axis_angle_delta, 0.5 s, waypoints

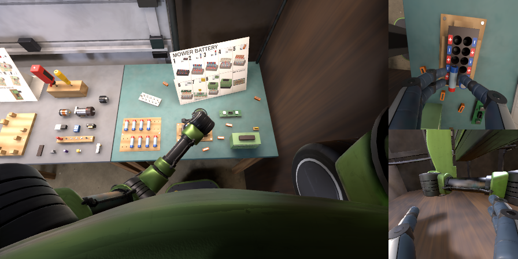R -1 -228 1275, -13 -2 99, -99 3 -13, 126, tips 0 -75 146, 12 74 147, -12 74 147. L 422 -75 954, 0 0 -100, 100 -8 0, 25, tips 0 22 146, 12 -20 147, -12 -21 147. Base. Head -7 68. Camera 86 -8 1794, 37 -4 -93, -12 -99 0

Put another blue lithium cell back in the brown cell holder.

right position: 0.0 0.0 0.0; rotation: -0.80 0.60 -0.01 0.1; thumb: 0.0 0.0 0.0; index: 0.0 0.0 0.0; middle: 0.0 0.0 0.0
left position: 0.0 0.1 -3.1; rotation: 0.13 0.00 -0.99 0.5; gripper: 2.5; thumb: 0.0 -0.1 0.0; index: 0.0 -0.1 0.0; middle: 0.0 0.0 0.0
base: 0.0 0.0 0.0
head: -0.1 -0.1
